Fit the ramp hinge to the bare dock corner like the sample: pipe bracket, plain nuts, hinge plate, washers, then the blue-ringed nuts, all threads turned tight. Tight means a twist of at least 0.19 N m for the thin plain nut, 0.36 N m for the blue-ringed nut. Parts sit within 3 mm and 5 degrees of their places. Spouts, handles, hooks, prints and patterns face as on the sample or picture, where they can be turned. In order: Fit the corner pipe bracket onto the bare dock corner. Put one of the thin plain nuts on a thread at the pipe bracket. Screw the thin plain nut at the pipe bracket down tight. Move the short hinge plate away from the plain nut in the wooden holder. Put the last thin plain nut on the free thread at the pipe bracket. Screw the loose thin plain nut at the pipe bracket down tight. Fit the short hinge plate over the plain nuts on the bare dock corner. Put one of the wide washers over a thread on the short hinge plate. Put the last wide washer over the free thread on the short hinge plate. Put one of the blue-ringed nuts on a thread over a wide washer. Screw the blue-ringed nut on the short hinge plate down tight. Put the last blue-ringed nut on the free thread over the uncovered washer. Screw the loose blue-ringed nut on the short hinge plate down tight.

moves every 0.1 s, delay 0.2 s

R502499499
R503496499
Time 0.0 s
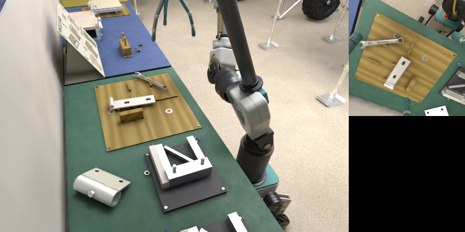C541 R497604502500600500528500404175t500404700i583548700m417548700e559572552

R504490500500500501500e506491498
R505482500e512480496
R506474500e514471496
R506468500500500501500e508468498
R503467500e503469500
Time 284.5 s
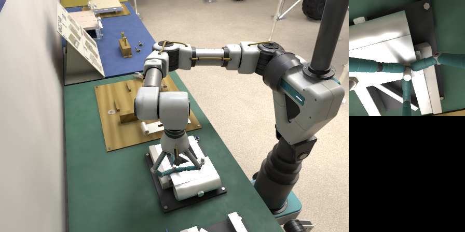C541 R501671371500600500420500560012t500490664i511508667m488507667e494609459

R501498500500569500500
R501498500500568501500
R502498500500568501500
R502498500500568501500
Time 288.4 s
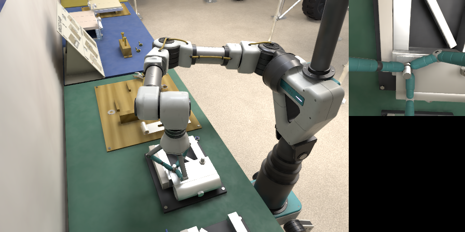C541 R501671371499600500599501487014t500488666i514505667m492511667e494606460

R501502500500497500500t500497500i502501500m499501500
R501501499t500497501i503502500m498501500
R501499499t500493501i505503500m493502500
Rt500493501i503503500m491501500
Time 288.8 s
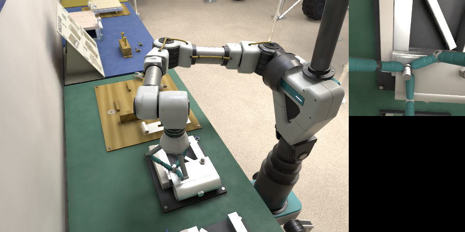C541 R501671372500600500599500490018t500486666i515506667m491512667e494607460

Rt500495501m494499501
R502498499i500502501m498498501
Rm500498500
Rt500501500
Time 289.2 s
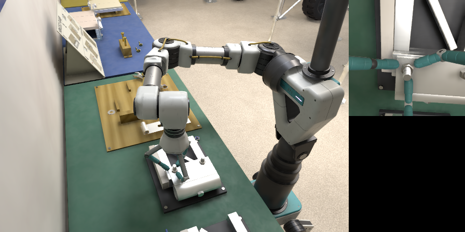C541 R501671372500600500600500490030t500479667i518509667m482512668e494607460

hold
R501498500
R501492500
R501483500
R501469499
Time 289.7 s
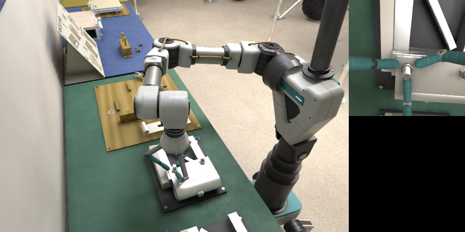C541 R501671372500600500600500490029t500480667i518510668m482511667e494606460

R501460499
R501461499
R502470499
R501483499
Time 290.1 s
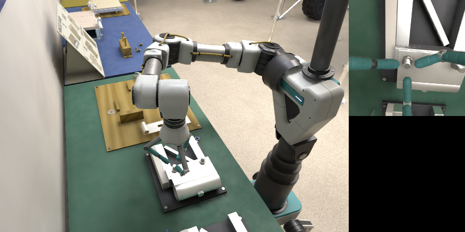C541 R501659372500600499600500490029t500480667i518510668m482511667e495601459

R501492499
hold
hold
hold
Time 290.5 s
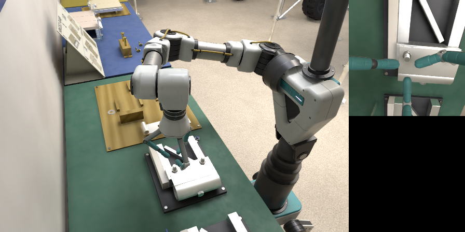C541 R501655372500600500600500490029t500480667i518510668m482511667e495598459

Rt500499501m499500501
Rt500490511i507504510m492504511
Rt500467526i526516526m473515526
Rt500443529i549529530m451528530
Rt500445518i553531518m447530518
hold
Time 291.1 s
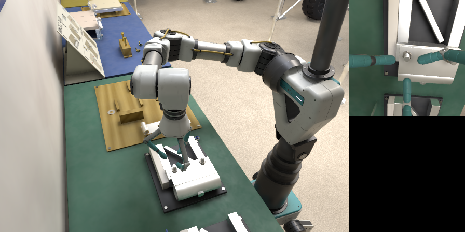C541 R501655372500600500600500490076t500454689i538522689m462522689e495598459

Rt500484499i514508499m486508499
hold
hold
R501496501t500503500i498499500m502499500
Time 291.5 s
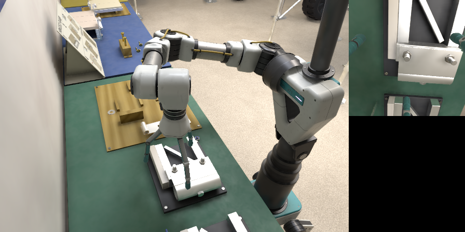C541 R501655372500600500600500490175t500406700i583548700m417548700e495598459

R500492502500499500500t500510500i493496500m507496500
R498486506500498500500t500513500i490494500m510494500
R496483510500497500500t500512500i490494500m509495500
R493482519500495500500t500512500i490494500m509495500e503485519
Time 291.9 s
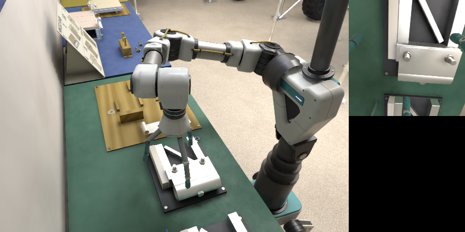C541 R501653372500600500600500491165t500412699i577545700m423545700e495597460

R489483527500494500500t500512500i490494500m509495500e505481529
R484486536500493500500t500512500i490494500m509495500
R482490543501493500500t500512500i490494500m509495500
R480495546501492500500t500512500i490494500m509495500
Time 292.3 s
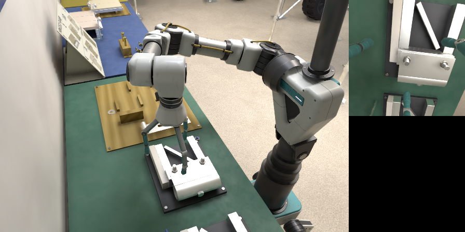C541 R497648379500600499600500497134t500429699i564537700m435537700e496592469

R479498547501491500500t500512500i490494500m509495500
R479499547500490500500t500512500i490494500m509495500
R479499548500490500500t500512500i490494500m510495500
R479499548500490500500t500512500i490494500m510494500
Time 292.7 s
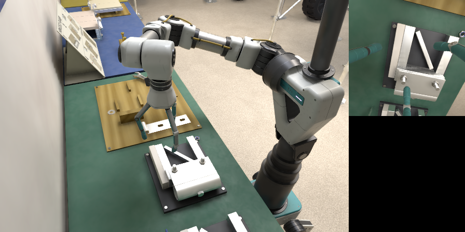C541 R490646395500600500600500507104t500445699i551529700m446531700e498594484

R479499548501490501500t500512500i490494500m510494500
R479501548501490501500t500512500i490494500m510494500
R480504547501490501500t500512500i489494500m510494500
R481512545501490500500t500505500i489494500m511494500
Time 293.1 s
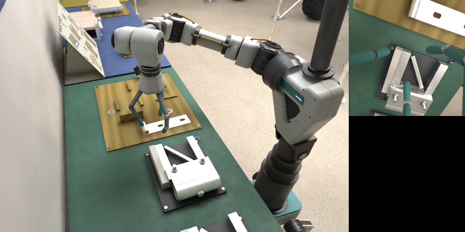C541 R481646412500600499598500519074t500461699i538522700m459524700e502597498

R482520540500490500500t500505500i490495500m511494500
R486528531500492500500t500504500i495497500m510494500
R490531522500493500500i497498500m505497500e510514521
R495530513501495500500t500504499i494497498m505497498
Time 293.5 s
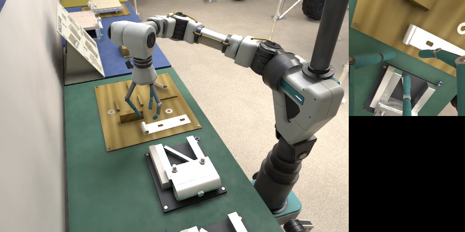C541 R474651428500600499595500531047t500471700i525514700m473516700e507602509

R498526507t500501500i499500500m501499500
R499519503t500499500
R501513502500499501500
R501506500
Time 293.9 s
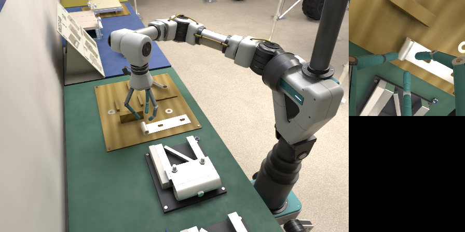C541 R472662433500600500593500536038t500474699i521513699m477513699e508605512

hold
hold
hold
R501506500
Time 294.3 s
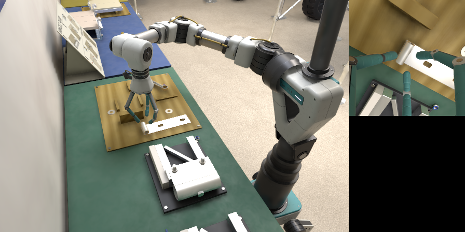C541 R472664433500600500593500537041t500473699i523514700m477513700e509606513

R501514500
R501524500
R501529500499500499500
R502526499
R502519500
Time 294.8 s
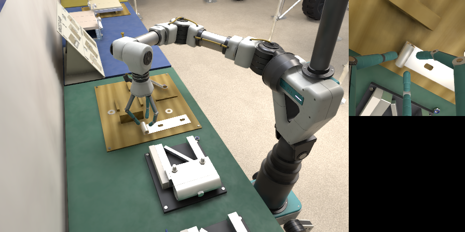C541 R472670433500600500593500537041t500473699i523514700m477513700e509609514

R501509499
hold
R501500499
hold
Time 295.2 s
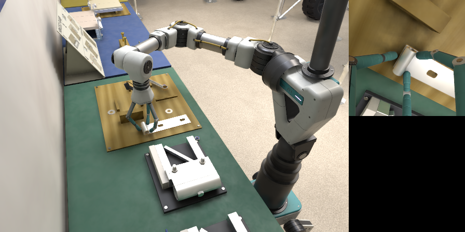C541 R472677433501600499593500537041t500473699i523514700m477513700e509611514

hold
Rt500504500i496497500m505497500
hold
Rt500504500i496497500m505497500
Rt500504500i496498500m505497500
Rt500504500i496498500m505497500
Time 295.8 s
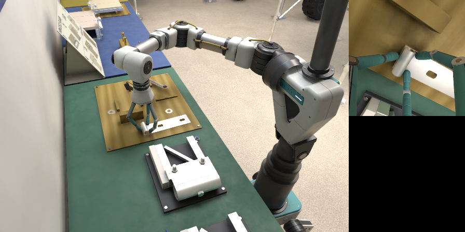C541 R472677433501600499593500537033t500477699i520511699m481511700e509611514

Rt500499500i496498500m505497500
Rt500499500i496498500m505497500
Ri496498500m505497500
Ri496498500m505497500
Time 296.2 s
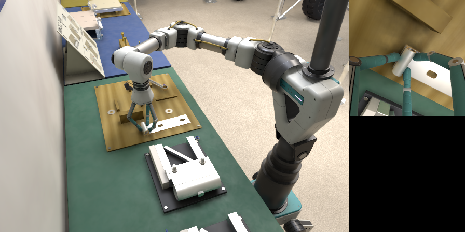C541 R472677433501600499593500537025t500478700i516509699m486508700e509611514

Ri496498500m505497500
Ri496498500m505497500
Ri496497500m505497500
Ri496497500m505497500
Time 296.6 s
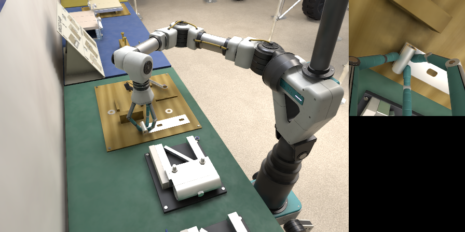C541 R472677433501600499593500537019t500476700i511507699m490506700e509611514

Ri496497500m505497500
Ri495497500m505496500
hold
Ri498498499m503498499
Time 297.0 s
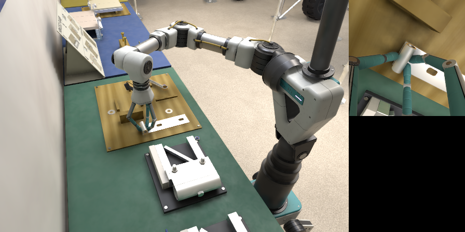C541 R472677433501600499593500537015t500475700i508505700m493504700e509611514

Rt500519494i480488490m521487489
Rt500535486i462478476m539477475
Rt500545479i451471464m550471463
Ri453472465
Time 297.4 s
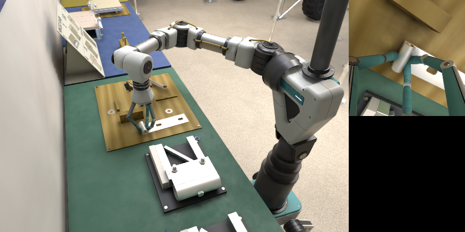C541 R472677433501600499593500537010t500477699i504503699m496503699e509611514

Rt500543481m548472465
hold
hold
R502494499
R502489498
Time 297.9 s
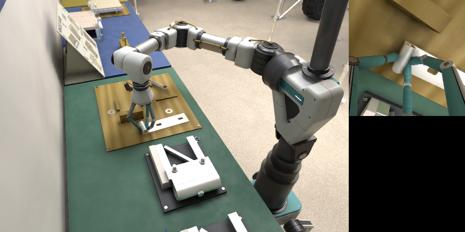C541 R472677433501600499593499537007t500478698i503503698m497503698e509611514

R502481497
R502474497
R502462496
R502452494
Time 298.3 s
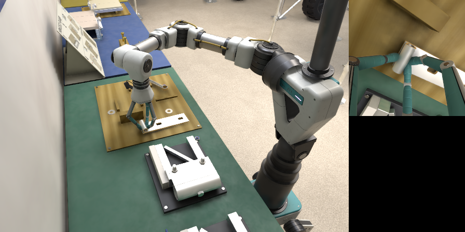C541 R472673433501600499593500537007t500479698i503503698m497503698e509610514

R504442488501501500500e494475486
R505438480501501499500e490472477
R509443465502501498500m547471465e487467467
R511455451502502498500e485465457
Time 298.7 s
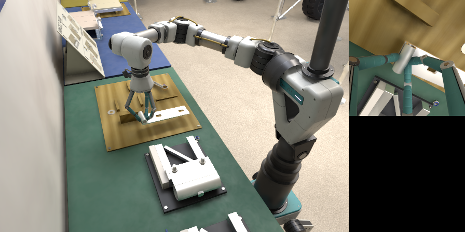C541 R472657430500600499593500536007t500479698i503503698m497503698e507602509

R514472439502502498500e483471448
R515485433501502498500
R516494430501502497500
R516498430
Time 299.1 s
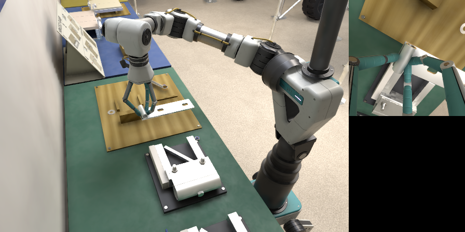C541 R476643414503600501594497534007t500479698i503503698m497503698e501591492

R516500429501502498500
R516500430
R516504434501502498500
R514508440
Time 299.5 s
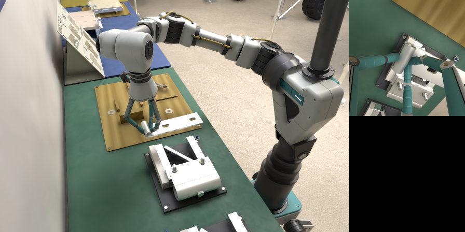C541 R482642389505600502595494532007t500479698i503503698m497503698e497589469

R512515452
R508518465
R506518479
R503514489
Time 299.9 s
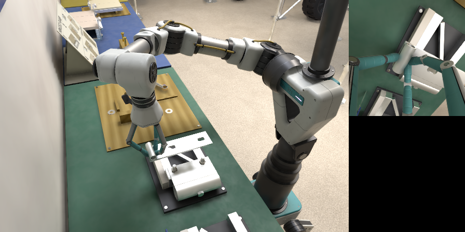C541 R486646369507600503595492531007t500479698i503503698m497503698e497591452

R503508495
hold
R502499500500500499500
hold
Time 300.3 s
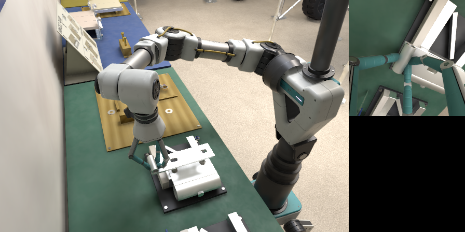C541 R487651365507600503595493531007t500479698i503503698m497503698e497593450

hold
R501502499500500501500
R501504499
R502507499500501502500
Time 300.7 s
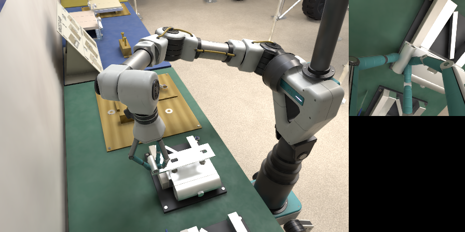C541 R487651366508600503595492531007t500479698i503503698m497503698e497593450

R502508500
R502508500
R501508499500500501500
R501508499
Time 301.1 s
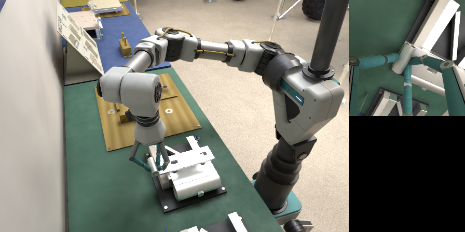C541 R487654366506600502595494530007t500479698i503503698m497503698e496594451

R502507499
R502505500
hold
hold
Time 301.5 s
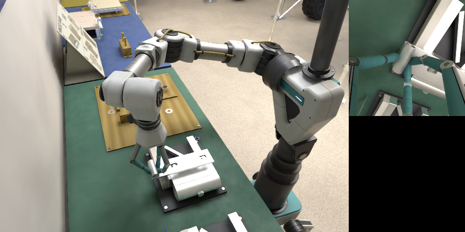C541 R487657365505600502595495530007t500479698i503503698m497503698e496595451

R501498499
hold
R501499499
R502502499501500500500
R502505499
R502507499502500500500
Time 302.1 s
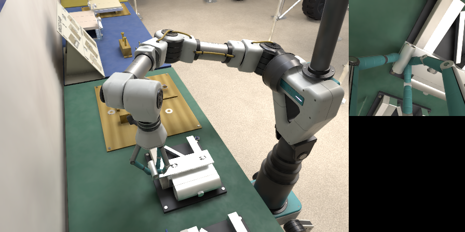C541 R487657365505600502595495530007t500479698i503503698m497503698e496596451

R501507499
hold
R501501499
hold
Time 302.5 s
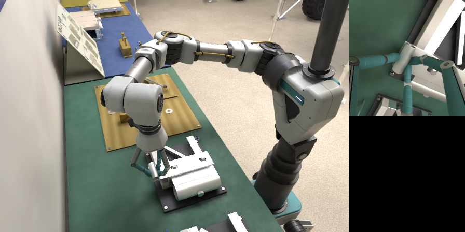C541 R487660365505600504595494530007t500479698i503503698m497503698e496597450

hold
R502499499500500501500t500538484i458475471m542474470
Rt500521493i481488488m519487488
Rt500501500i510505500m490504500
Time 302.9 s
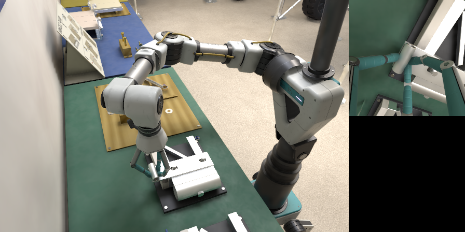C541 R487660365505600504595494530007t500479698i503503698m497503698e496597450

Rt500493501i521511501m479511501
Rt500492502
R501498500t500492502i514506502m484507502
Rt500498500i504502501m491503501
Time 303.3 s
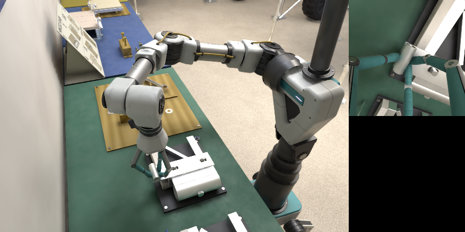C541 R487660365504600504595495530031t500475699i517511699m484511698e496597450

Rt500501499
hold
Rm502500500
Rm503499500
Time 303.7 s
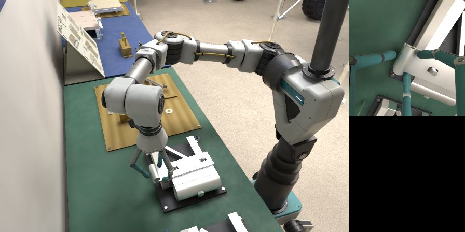C541 R487660365504600504595495530047t500472699i525514700m472515700e496596450

R501498499m503499500
Rm502499500
hold
R501497500
R501496500
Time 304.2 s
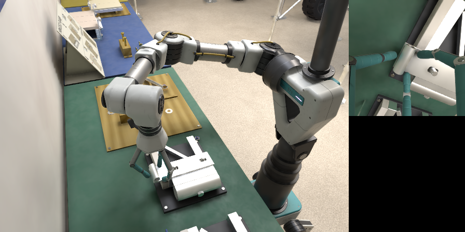C541 R487660365504600504595495530044t500472699i525514700m475514700e496596450

R502494500
R502491499
R502487499
R501483499
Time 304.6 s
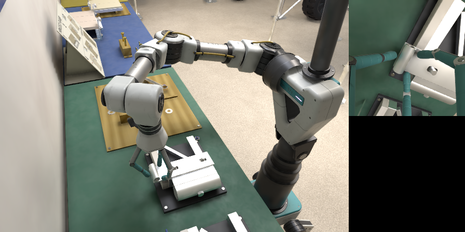C541 R487659365504600504595495530044t500472699i525514700m475514700e496596450

R501481499
R501480500
R502484499
hold
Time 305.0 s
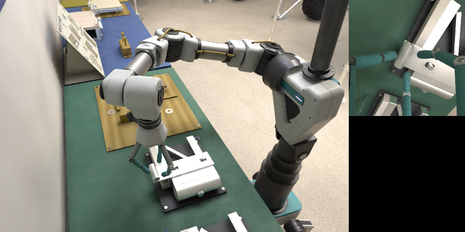C541 R487653365504600504595495530044t500472699i525514700m475514700e497593450

hold
R501499500
Re500499500
hold
hold
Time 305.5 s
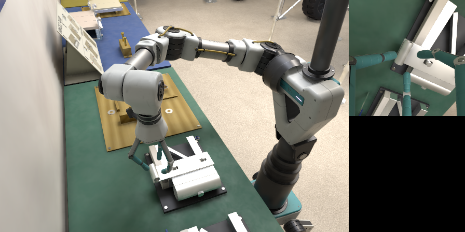C541 R487651365504600504595495530044t500472699i525514700m475514700e497592450

hold
Rt500496502i502502501m497502501
Rt500480505i516510504m483510504
Rt500457504i537521504m462522504
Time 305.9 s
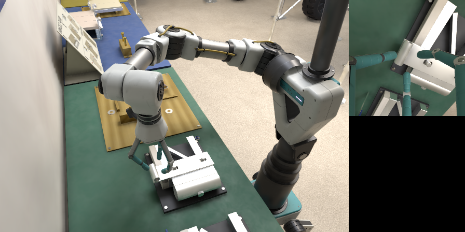C541 R487651365504600504595495530046t500471700i526515700m475514700e497591450

Rt500450499i549528499m451528499
Rt500457495i540523495m461523495
Rt500476496
hold
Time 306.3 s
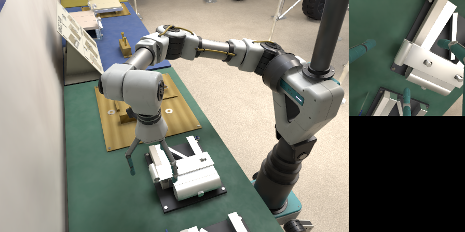C541 R487651365504600504595495530162t500414701i576544702m424544702e497591450

hold
hold
R502499505t500506500i495497500m505497500
R502499513t500511500i490494500m510494500
R503499526t500511500i490494500m510494500
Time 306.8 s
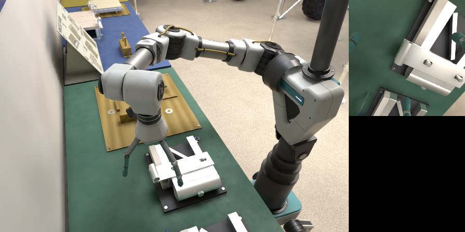C541 R487651366504600504595495530175t500406700i582547700m419547699e497591450

R505500538t500511500i490494500m510494500
R506501552t500511500i490494500m510494500
R507501562500500500500t500511500i490494500m510494500
R507501569t500511500i490494500m510494500
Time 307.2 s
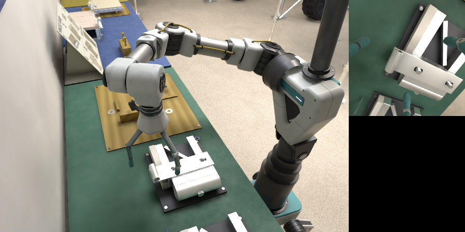C541 R488651378503600504595496530142t500422700i567539700m433539700e496592463

R508501572500500500500t500511500i490494500m510494500e511506571
R509501572500501501500t500511500i490494500m510494500e516507571
R509501572t500511500i490494500m510494500e522506573
R508501572500501501500t500511500i490494500m510494500
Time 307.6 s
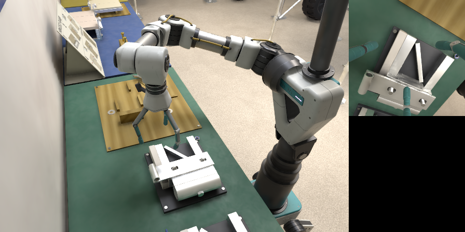C541 R490652403503600503595497530112t500437700i554531700m446531699e499594487

R508501572t500511500i490494500m511494500
R508501572500500500500t500511500i490494500m511494500
R508502572499501500500t500512493i490494491m510494489
R508505572499501501500t500512483i489494481m510494479
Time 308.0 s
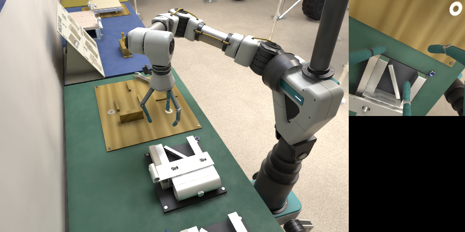C541 R492652428501600502596498529082t500452700i541523700m460523699e509597512

R508510570t500512473i490494471m510494471
R508522563t500509481i494497485m505497487
R506535553500500501500t500503499i497499499m503499499
R505543537t500500496i500500495m500500496
